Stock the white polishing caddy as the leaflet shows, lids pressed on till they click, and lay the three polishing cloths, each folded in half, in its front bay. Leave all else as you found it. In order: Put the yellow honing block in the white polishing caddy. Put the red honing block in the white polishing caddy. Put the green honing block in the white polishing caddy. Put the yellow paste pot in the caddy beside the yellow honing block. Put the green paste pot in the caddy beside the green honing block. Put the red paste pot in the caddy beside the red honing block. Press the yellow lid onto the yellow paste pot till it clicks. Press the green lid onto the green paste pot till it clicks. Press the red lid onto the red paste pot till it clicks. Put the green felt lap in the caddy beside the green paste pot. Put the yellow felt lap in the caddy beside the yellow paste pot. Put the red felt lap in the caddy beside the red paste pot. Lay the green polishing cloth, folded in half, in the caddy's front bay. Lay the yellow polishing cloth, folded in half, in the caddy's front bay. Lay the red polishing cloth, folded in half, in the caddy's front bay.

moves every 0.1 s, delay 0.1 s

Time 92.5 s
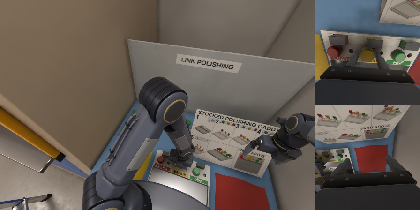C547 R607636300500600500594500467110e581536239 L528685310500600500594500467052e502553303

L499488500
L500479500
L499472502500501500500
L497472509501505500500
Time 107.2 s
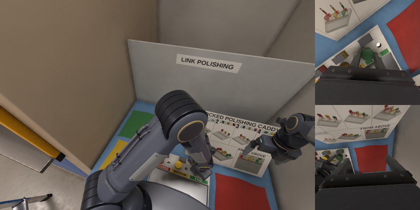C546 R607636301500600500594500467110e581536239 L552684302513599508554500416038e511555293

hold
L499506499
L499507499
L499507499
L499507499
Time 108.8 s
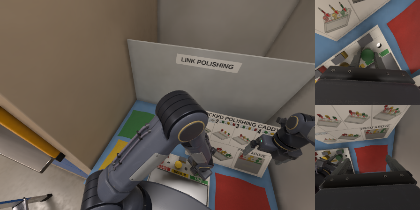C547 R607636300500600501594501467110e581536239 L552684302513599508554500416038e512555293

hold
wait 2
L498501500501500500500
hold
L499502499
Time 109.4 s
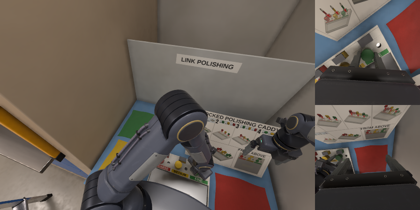C547 R607636300500600501594500467110e581536239 L552684302513599509554500416038e511555293

L499502499
L499502500
L499501500
L499499499
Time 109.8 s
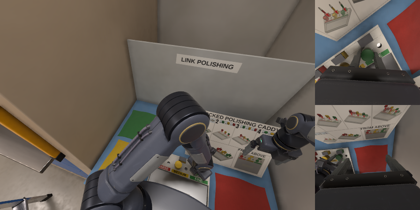C547 R607636300500600501594500467110e581536239 L552685302513599509554500416038e512556292

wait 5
L498500500500500500514
hold
hold
hold
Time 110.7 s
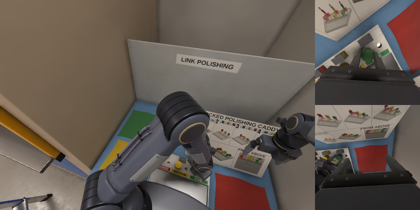C547 R607636300500600501594500467110e581536239 L552685302513599509554500416041e512555292

L499498499
L499494499
L499488499
L499479500
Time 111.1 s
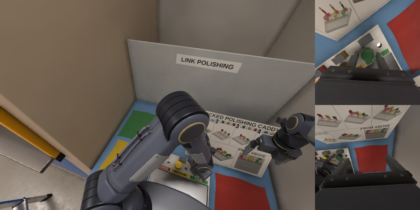C547 R607636300500600500594500467110e581536239 L552684302513599509554501416052e511555292

L497472503
L491471514500497500500
L485476526499494500500
L480484534498493501500
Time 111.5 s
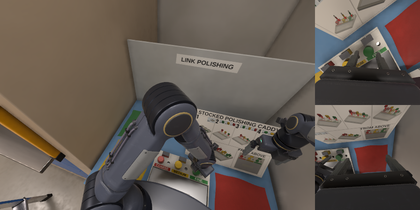C547 R607636300500600501594501467110e581536239 L551676303513599509554501416052e503549294

L479489537498492502500
L478492538499492502500
L478492537499492501500
L478491538499492501500
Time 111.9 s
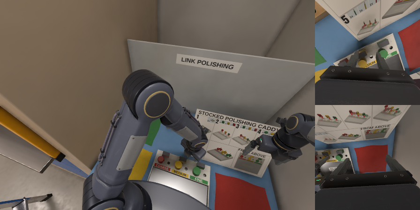C547 R607636300500600500594500467110e581536239 L543669319510599508564500423052e493547302

L479491538499492501500
L478492537499492502500
L478492538498492502500
L479491539498491502500
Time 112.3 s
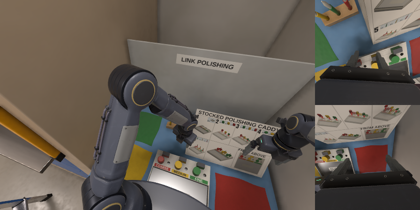C547 R607636300500600501594500467110e581536239 L535666333508599507571499430052e484547309

L482492539499491501500
L487493540499491501500
L493494542498491501500
L500496541498492501500
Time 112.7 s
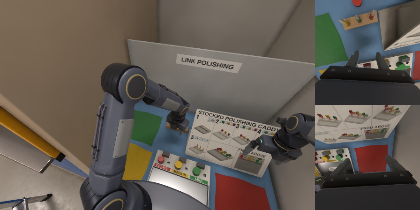C547 R607636300500600501594500467110e581536239 L527663350505600505580499440052e479550316

L506497542499492501500
L512498541499492501500
L516499540499492501500
L519500539499492501500
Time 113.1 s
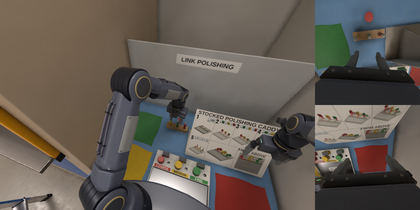C547 R607636300500600501594500467110e581536239 L529661370502600502587499451052e482557323

L519500538499492501500
L519502538499491501500
L519507535500491500500
L515520525500494500500
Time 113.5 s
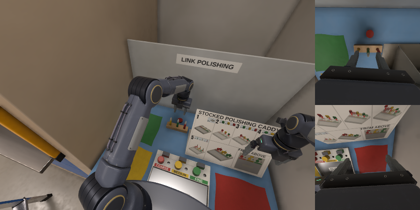C547 R607636300500600501594500467110e581536238 L536661384500600500592500460052e491571331

L510532516
L505541507
L502542502
L500539499
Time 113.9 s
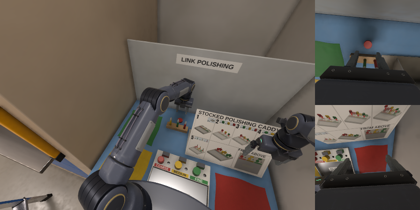C547 R607636300500600501594500467110e581536238 L542671393500600499594500467052e497587336

L500532499
L499523499
L499513499
L499505499
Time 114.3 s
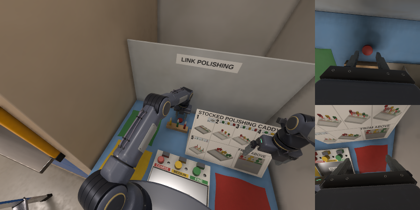C547 R607636300500600501594500467110e581536238 L543688394500600500594500467052e499595338

hold
hold
hold
L499500499
L499501499
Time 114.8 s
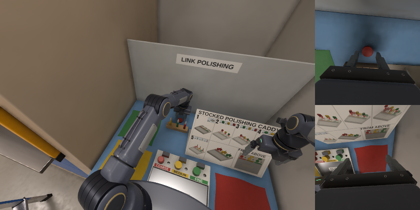C547 R607636300500600500594500467110e581536238 L543689394500600500594500467052e499596338

L499504499
L500506499
L499508499
L499509499
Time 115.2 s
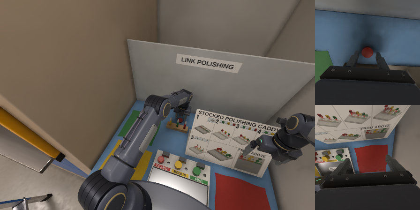C547 R607636300500600500594500467110e581536238 L543691394500600500594500467052e499597338

L499509499
L499507499
L499504500
L499503499
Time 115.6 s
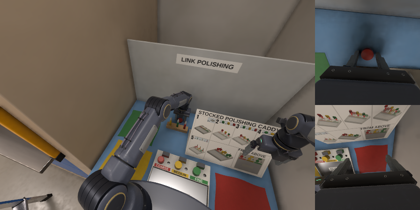C547 R607636300500600500594500467110e581536238 L543695394500600500594500467052e500600338

hold
hold
hold
L499499500500500499460
L499499500500500499460
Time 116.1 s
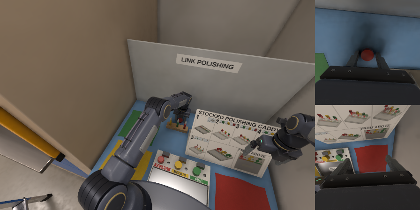C547 R607636300500600500594500467110e581536238 L543696393500600500594500467052e500601338

L499499499500500500460
L499499499501500500460
L499499499501500500461
hold
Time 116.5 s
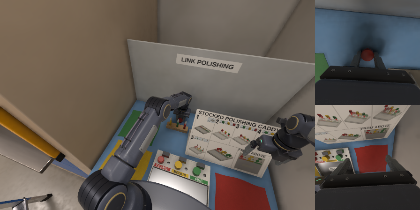C547 R607636300500600500594500467110e581536238 L543696394501600500594500467038e500600339

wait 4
L499495499
L499489499
L500479499
L500471499
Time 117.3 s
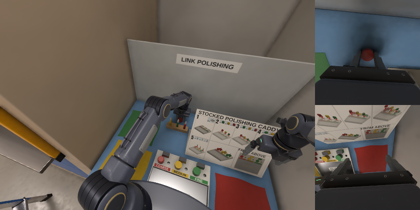C547 R607636300500600500594500467110e581536238 L543694394501600501594500467038e499599338

L499463499
L499458499
L499456499
L498457498
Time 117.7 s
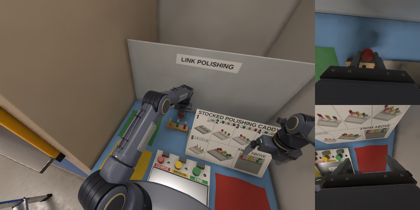C547 R607636300500600500594500467110e581536238 L543682394501600501594500467038e498589336

L494460492
L489465483
L483479474
L479490467
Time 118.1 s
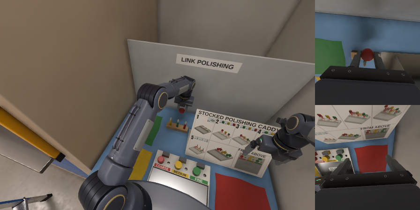C547 R607636300500600500594500467110e581536238 L541664390501600501594500467038e494577332

L477497463
L477498462
L477500463
L478501462
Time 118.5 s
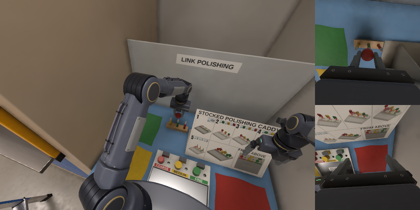C547 R607636300500600500594500467110e581536238 L534661378501600501594500467038e487562326

L479502461
L479503461
L480505461
L481506460
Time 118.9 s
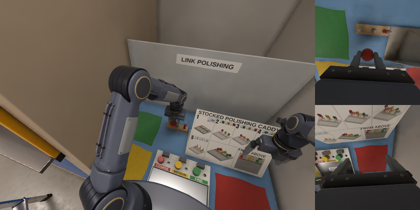C547 R607636300500600500594500467110e581536239 L525662363501600501594500467038e481553318

L482506460499500501500
L483506461
L483506461
L483506460
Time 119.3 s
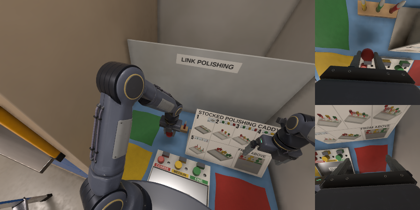C547 R607636300500600500594500467110e581536239 L517665347500600500594500467038e477547312

L483506460
L483507461
L483510463
L484514465
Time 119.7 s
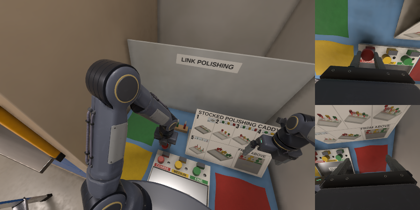C547 R607636300500600500594500467110e581536239 L509668329500600500594500467038e475542306

L489521475
L494525487
L498521496
L499513499
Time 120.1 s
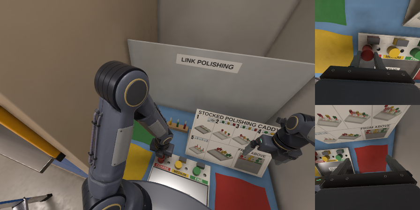C547 R607636300500600500594500467110e581536239 L505676319500600500594500467038e482544306

L499506499
L499502499
hold
hold
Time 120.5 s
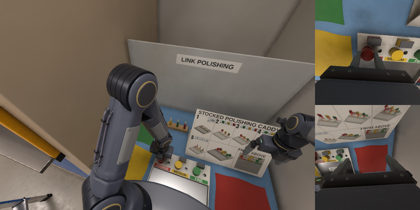C547 R607636300500600501594500467110e581536239 L505680318500600500594500467038e485546307

hold
hold
hold
L500500500
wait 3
L499500499
L498501499
L497502499
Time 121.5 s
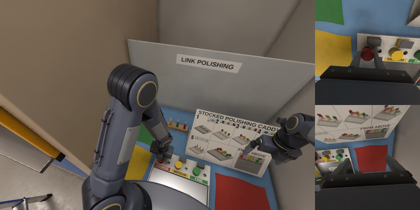C547 R607636300500600500594500467110e581536239 L505680318500600500594500467038e485547307

L498502500
L499503500
L500503499
L499503499
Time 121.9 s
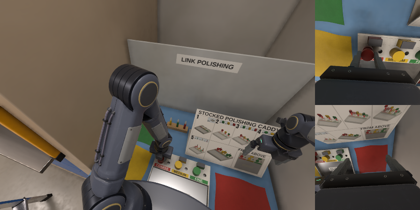C547 R607636300500600500594500467110e581536239 L504681318500600500594500467038e486547308

L499502499
L499503499
L499503499
L500503500
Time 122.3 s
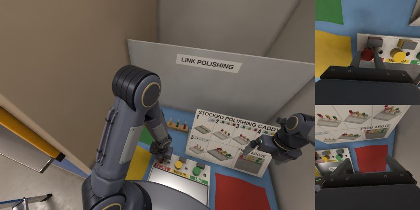C547 R607636300500600500594500467110e581536239 L504683318500600500594500467038e488548309

L500502500
L500502499
L499503499
L499500499
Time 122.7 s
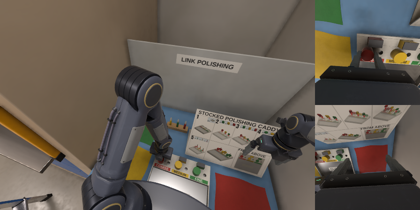C547 R607636300500600500594500467110e581536239 L505684318500600500594500467038e489549309

hold
hold
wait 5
L499500500
L499501500
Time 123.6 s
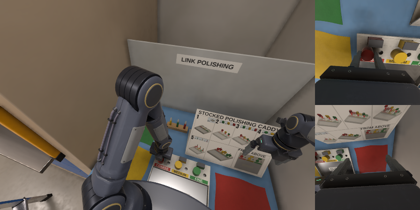C547 R607636300500600500594500467110e581536239 L504684318500600500594500467038e489549309

hold
L499502499500499500500
L499503499
hold
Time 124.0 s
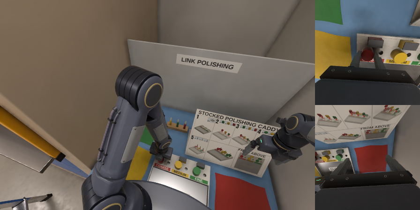C547 R607636300500600500594500467110e581536239 L504684318500600500595500467038e489549310

L499504500
L499505500
hold
L499506499
L499506499
L499506499
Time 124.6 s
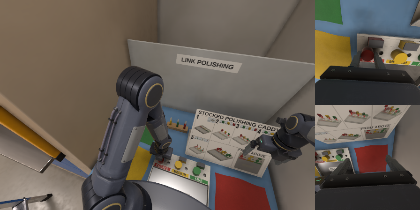C546 R607636301500600500594500467110e581536239 L504685319500600500595500467039e489550310

L499506499
L499507499
hold
L499506499
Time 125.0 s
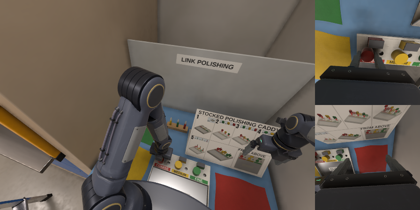C546 R607636301500600500594500467110e581536239 L504685319500600500595500467039e490550310

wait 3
L499502499
L499501499
L499499499
L499497499
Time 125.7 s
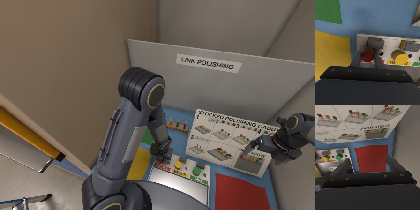C547 R607636301500600500594500467110e581536239 L504686318500600500595500467038e490550311

L499495500
L499495500
hold
L500499499
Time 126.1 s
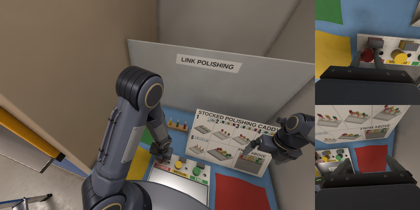C547 R607636300500600500594500467110e581536239 L504684318500600500595500468038e489549310

hold
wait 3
L499500499
L499501499500501499500
L499502499
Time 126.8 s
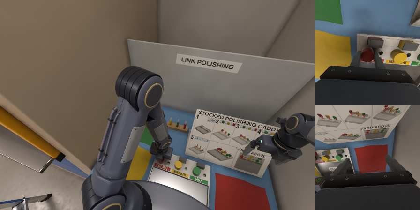C547 R607636300500600500594500467110e581536239 L505684318500600500595500468038e489549310

L499502499
L499502499
L499502499
L499502499
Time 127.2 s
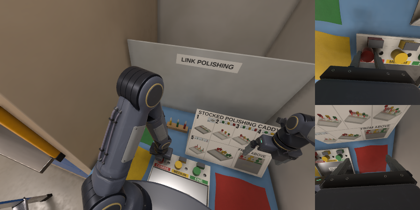C547 R607636300500600500594500467110e581536239 L505685318501600500594499467038e489550310

hold
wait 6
L499500500500500500514
hold
hold
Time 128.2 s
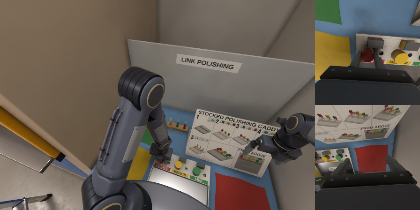C547 R607636300500600500594500467110e581536239 L504686318500600500594499467038e490550311

hold
L500498499
L500495499
L499489499
